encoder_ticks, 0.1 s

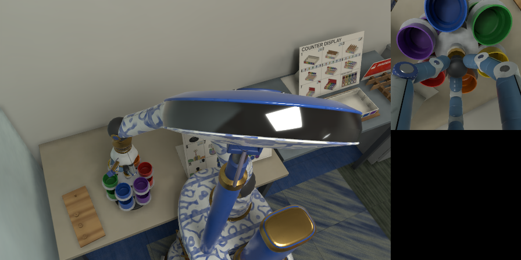R joints -47 16 7 114 -1 50 38, 300 323 227, 0 2 -100, 96 28 0, 21, tips 0 -17 146, 17 9 147, -17 10 146. Torso joints 582. Base. Camera -292 381 1298, 51 -28 -82, -39 -92 7
1511,2229,2123,3343,2032,2614,2482,21,0,-17,146,17,9,147,-17,10,146,582,0,0,2048

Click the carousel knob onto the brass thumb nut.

1510,2227,2122,3341,2033,2618,2487,23,0,-18,146,18,9,146,-18,10,146,582,0,0,2048
